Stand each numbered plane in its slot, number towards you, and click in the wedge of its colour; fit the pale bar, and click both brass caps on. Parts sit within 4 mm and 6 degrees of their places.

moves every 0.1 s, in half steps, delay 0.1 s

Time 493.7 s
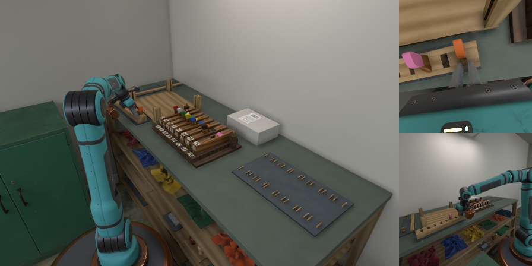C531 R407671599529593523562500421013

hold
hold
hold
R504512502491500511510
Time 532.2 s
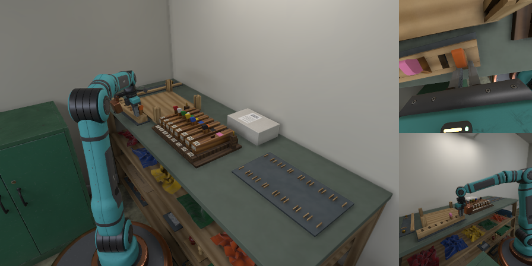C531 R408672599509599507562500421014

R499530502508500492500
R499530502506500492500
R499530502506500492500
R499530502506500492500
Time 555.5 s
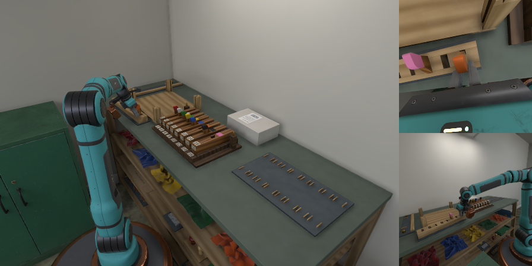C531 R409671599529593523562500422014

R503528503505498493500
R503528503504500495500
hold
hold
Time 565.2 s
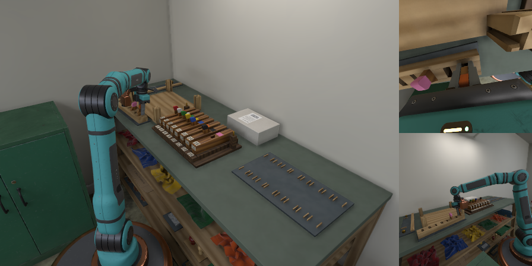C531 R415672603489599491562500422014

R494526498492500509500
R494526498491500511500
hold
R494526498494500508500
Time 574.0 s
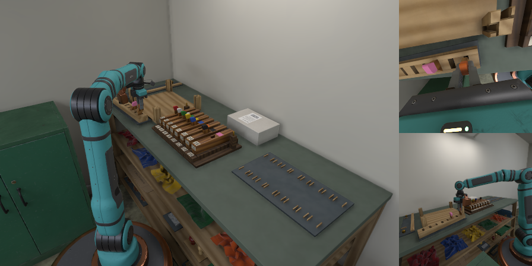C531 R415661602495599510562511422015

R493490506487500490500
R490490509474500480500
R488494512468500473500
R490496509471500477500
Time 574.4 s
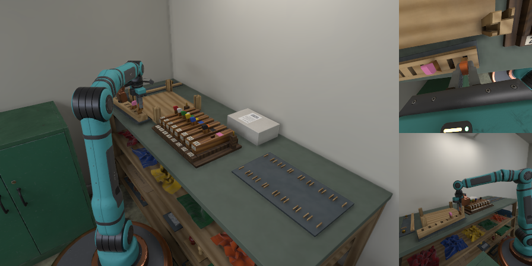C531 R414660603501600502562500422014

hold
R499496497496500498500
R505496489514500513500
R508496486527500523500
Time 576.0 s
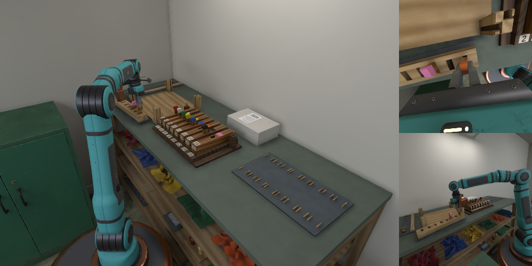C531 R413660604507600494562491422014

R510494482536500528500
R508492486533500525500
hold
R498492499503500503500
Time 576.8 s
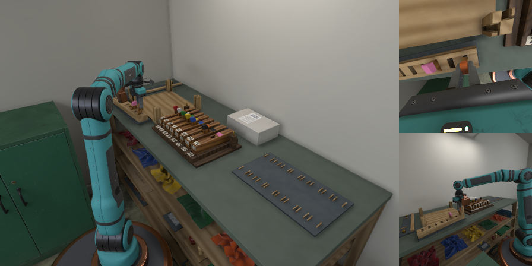C531 R414660603501600502562501422014

R494498504480500485500
R499496497496500498500
R505496489515500511500
R509494484527500523500
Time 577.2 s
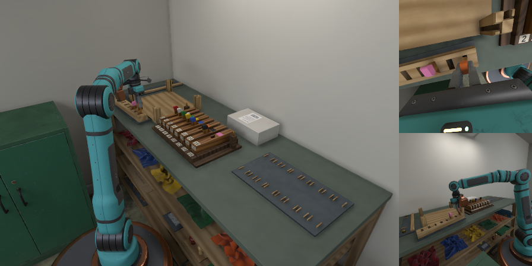C531 R413660604507600494562490422014

R510494482536500528500
R508492486533500525500
hold
R498492499504500502500
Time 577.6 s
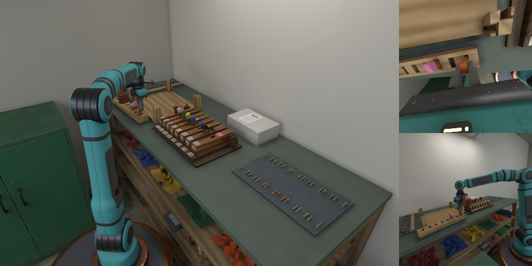C531 R415660602494599511562512422015

R493494506487500490500
R492494508480500485500
R494496504485500489500
R498496499
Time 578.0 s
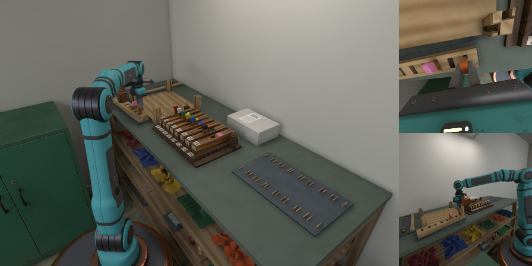C531 R414660603499600504562504422014

hold
hold
R499490497
R499486497497500497500
R495486502485500489500
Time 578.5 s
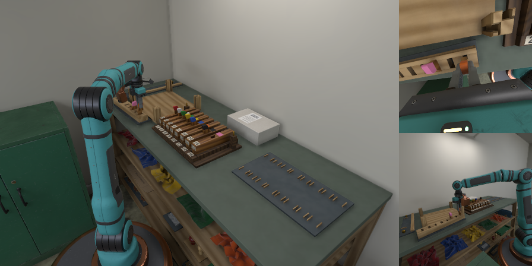C531 R414660603501600503562502422014

R491490507476500481500
R492496508477500482500
R495496502489500491500
R503496493508500506500
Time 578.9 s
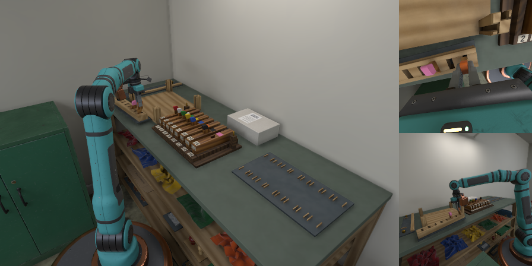C531 R413659604508599493562489422014

R508494486524500519500
R512494481536500528500
R510494481539500532500
R508492486529500523500
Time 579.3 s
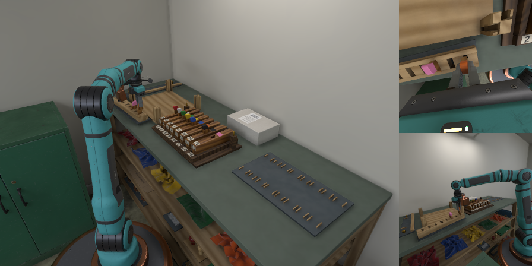C531 R414659603501600502562501422014

R503492493515500511500
R495492502493500495500
R490494509477500482500
R485496515465500474500
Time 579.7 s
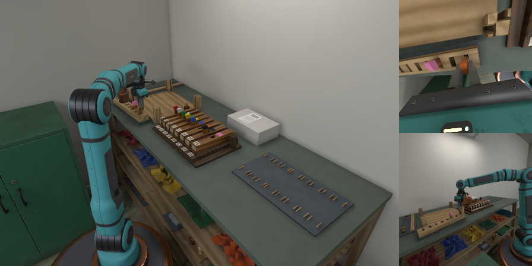C531 R415659601493599513562515423015

R487496514464500472500
R490498509473500477500
R495498502487500490500
R503496493508500506500
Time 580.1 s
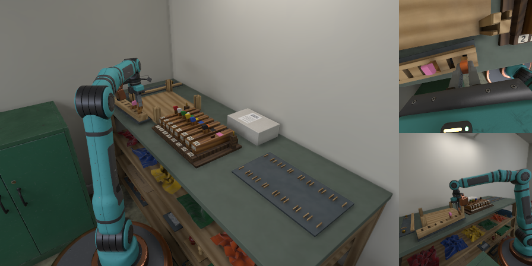C531 R413659604508599493562489422014

R508494486524500519500
R512492481536500528500
R510494481539500532500
R508494486529500523500
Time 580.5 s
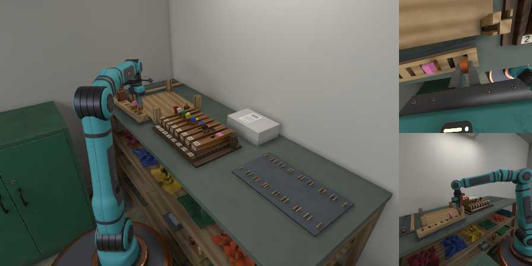C531 R414659603501600502562501422014

R503494493515500511500
R497492503493500495500
R490494509477502482500
R487496514466502472500
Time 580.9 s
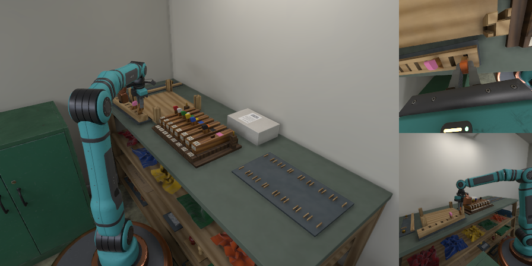C531 R415659601493599512562513423014

R486496513462500471500
R489496511472500479500
R495496502487500490500
R503496493508500508500
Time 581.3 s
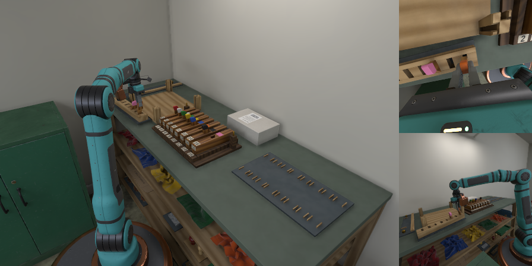C531 R413659604509599493561489422014

R509494484526500520500
R512494481538500529500
R510494481539498530500
R508494486527500523500
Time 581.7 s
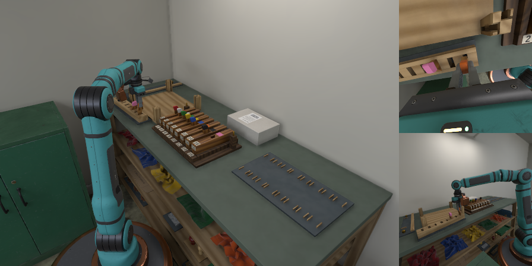C531 R414659603500600503562503421014

R503494493509500508500
R497496501489500491500
R492500509473500477500
R488498512462500471500
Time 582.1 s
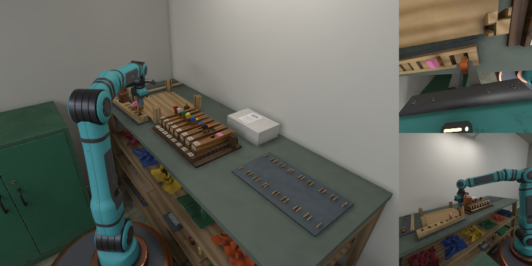C531 R415658601492599513561515422014

R487496514462500471500
R491500507474500480500
R496500500489500491500
R504498491510500507500
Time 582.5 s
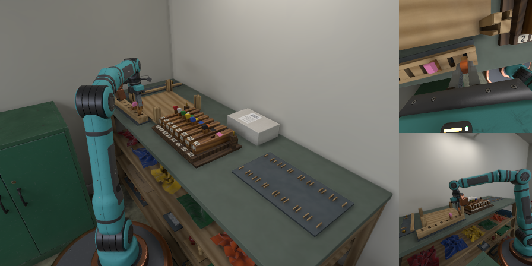C531 R413659604508599492562488422014

R508496486526500520500
R512496481538500529500
R510498482539500530500
R507498488528500521500
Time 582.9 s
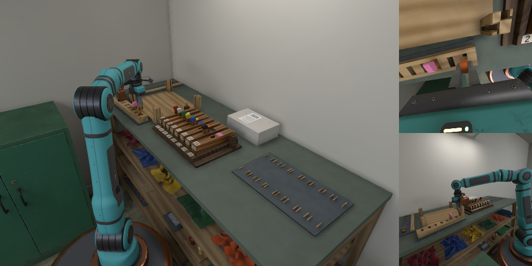C531 R414659603500600503562502422014

R502498494511500509500
R497498503491500492500
R492498508476500481500
R491496507477500482500
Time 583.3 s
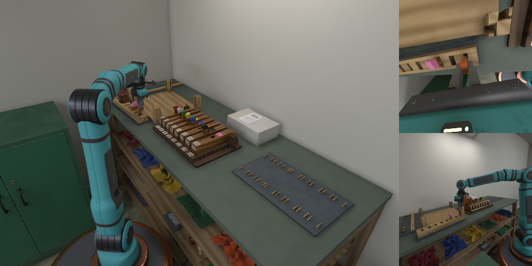C531 R415659602492599513561515423014

hold
R499494497495500496500
hold
hold
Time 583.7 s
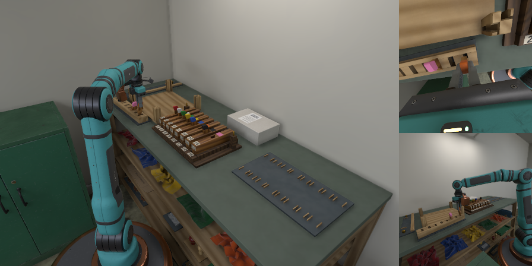C531 R414659603500600503562502422014

R499482497
R502462494500502500500
R513432486500514500500
R529414478500530500500
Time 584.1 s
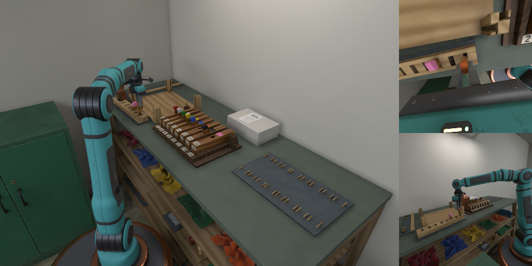C531 R414656603501600502562501422014

R551410463500552500500
R567422450500570500500
R577440442500582500500
R580454440500586500500
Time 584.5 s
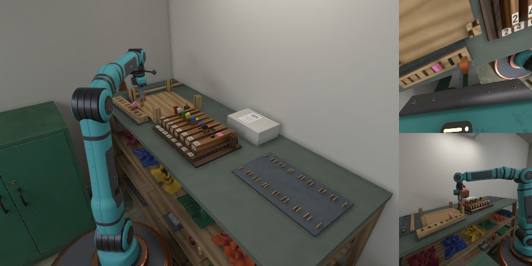C531 R422642598501600502539501408014

R580464440500584500500
R582472441500584500500
R582476441500584500500
R580478440500586500500
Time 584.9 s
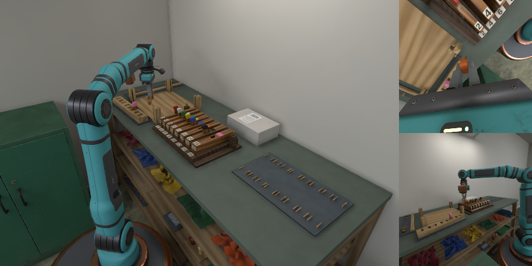C531 R434636589501600501494501400014

R580482440502586501500
R580484440502584501500
R580482440502584501500
R579482442500584500500
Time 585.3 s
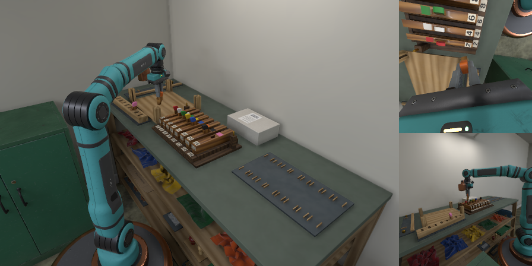C531 R450632578500600501439501421014

R579484442500584500500
R579484442500584500500
R580484440500584500500
R582484441500584500500
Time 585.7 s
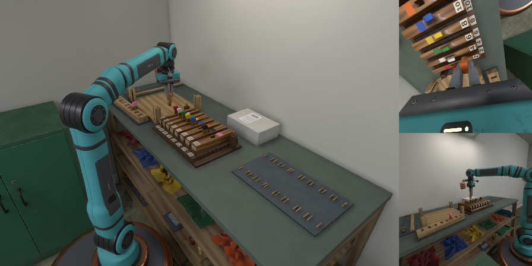C531 R464630568500600501408500461014

R582488441500584500500
R582490441501586498500
R579496442501586498500
R581502443501584498500
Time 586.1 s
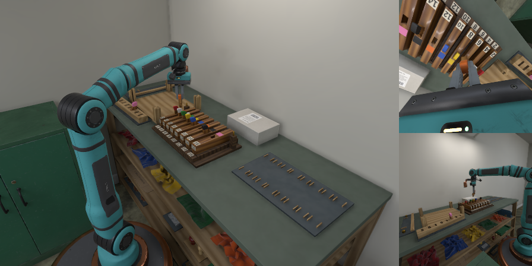C531 R479628558500600501401500513014

R581514443501584498500
R581526443501582498500
R572548448501574498500
R559566458501562498500
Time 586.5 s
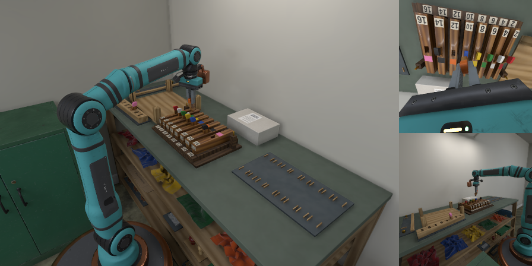C531 R493630548501600502421500561014

R538570473500540500500
R519558486500522500500
R505532493
hold
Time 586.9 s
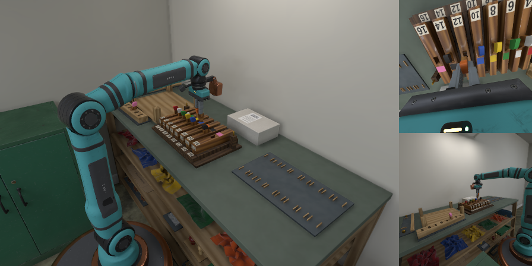C531 R502641542501600502442499581014

hold
R498498499
hold
hold
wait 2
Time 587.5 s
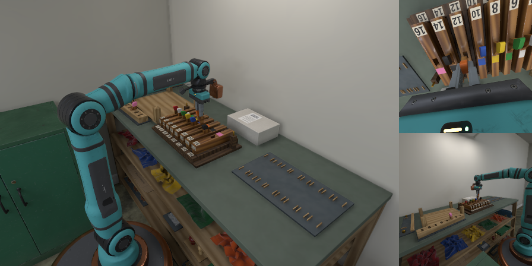C531 R502643542502600502443499582014

R496498498
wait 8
R501516498498500499500
R503534499
R503550499
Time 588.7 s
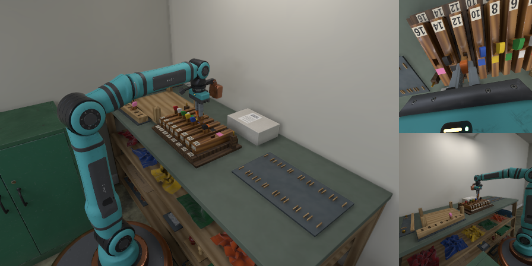C531 R502643542502600502443499582014

R501550498
R499546497
R499540497
R498532499
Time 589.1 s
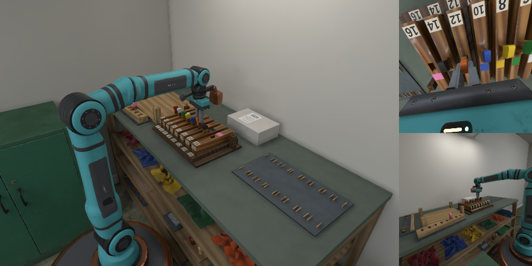C531 R502653542502600501443500582014

R500522500
hold
hold
hold
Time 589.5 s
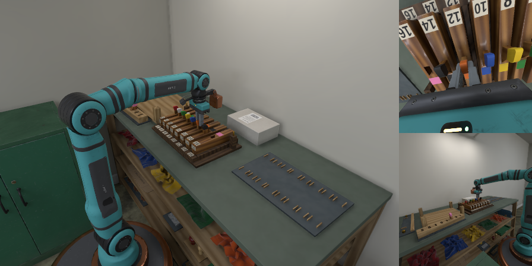C531 R502657542502600501443500582014

R499504497499500502510
R499504497500500500507
hold
hold
R498488499
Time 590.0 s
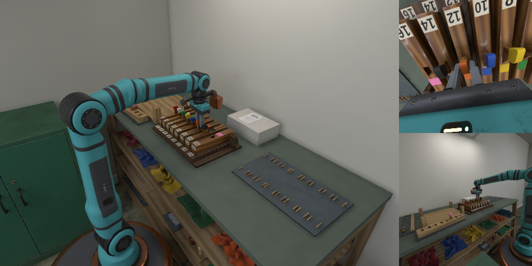C531 R502658542502600501443500582021

R502474501
R506458502499500502500
R508452506
R510458507498500504500
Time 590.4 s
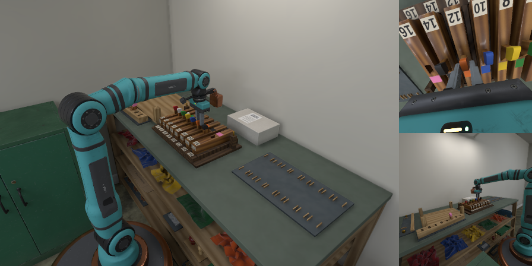C531 R503655543502600501443500582021

hold
hold
hold
R498496499501500498480
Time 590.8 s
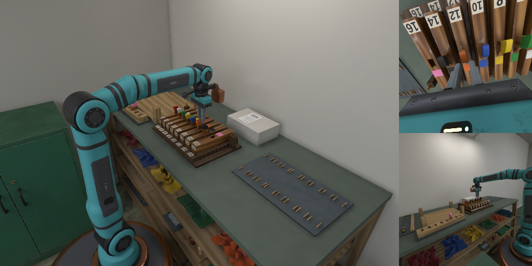C531 R504650544500600500443500582021

hold
hold
R499498497
R499504497
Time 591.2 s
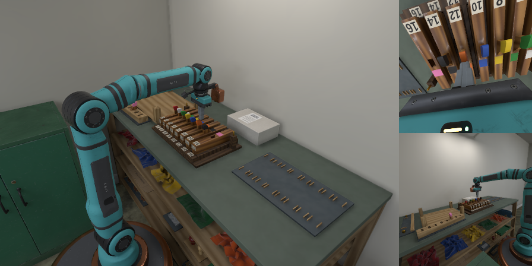C531 R504650544501600500443500582000

R499512497
R499520497
R499524497
R500526500
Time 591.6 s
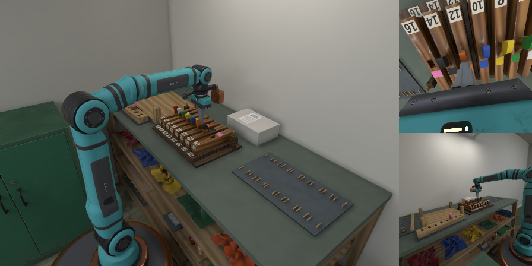C531 R504651544501600500443500582000

R500530500
R498532499
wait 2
R498514499
R498494499
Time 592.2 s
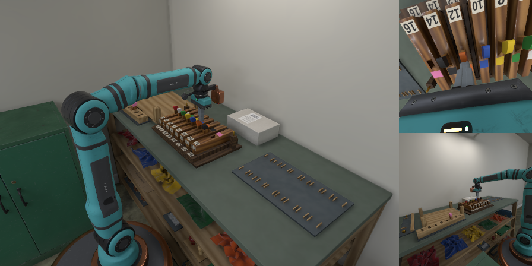C531 R504651544501600500443500582000

R498466499500498500500
R491436501500494500530
R470426513500478500500
R448440530500458500500
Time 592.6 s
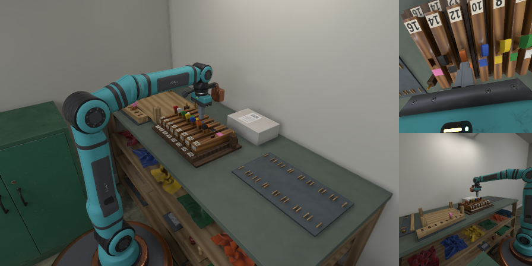C531 R504647544500600500442500581003

R422464550500436500500
R406480562500422500500
R397490569502414501500
R394498570502412501500
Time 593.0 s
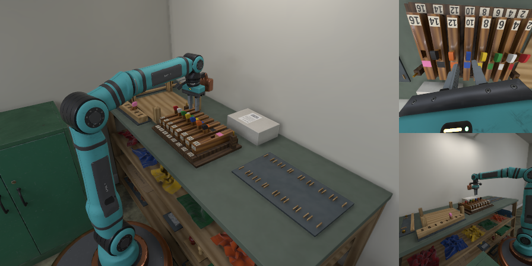C531 R492639551501600500418501558030

R395504568502412501500
R393508567500412500500
R392508569500412500500
R394510570499412502500
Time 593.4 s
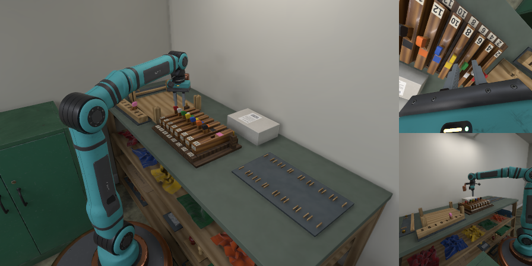C531 R474640564501600500400501507030

R394510570501412503500
R394512570501412503500
R394512570501412503500
R394514570499412502500
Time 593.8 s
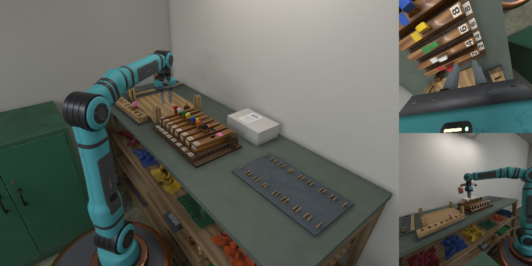C531 R455642576501600500411501455030

R395514568499410502500
R393512567500410500500
R393512567502412501500
R394512570501412503500
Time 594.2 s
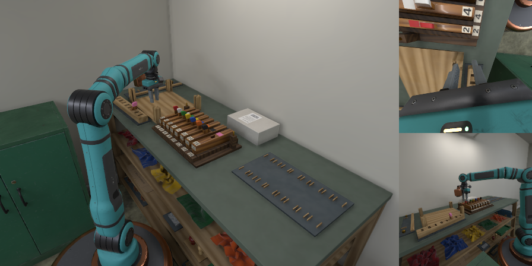C531 R437644589501600500447500415030

R394512570499412502500
R396512571499412502500
R394514570500412500500
R395516568502412501500
